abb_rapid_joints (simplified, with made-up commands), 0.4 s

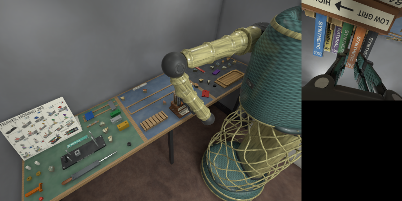R joints 96 -19 12 125 -91 -104 -152, 453 -246 143, 46 -89 3, 89 46 0, 24. Torso joints 825. Base. Camera 663 551 954, 4 -71 -71, -99 6 -11
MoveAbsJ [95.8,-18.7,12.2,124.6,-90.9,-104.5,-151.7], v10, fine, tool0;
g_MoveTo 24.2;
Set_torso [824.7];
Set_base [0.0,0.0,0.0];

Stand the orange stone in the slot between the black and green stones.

MoveAbsJ [97.0,-17.7,13.0,125.8,-92.7,-102.4,-152.1], v20, fine, tool0;
g_MoveTo 16.4;
Set_base [-0.1,0.0,0.0];
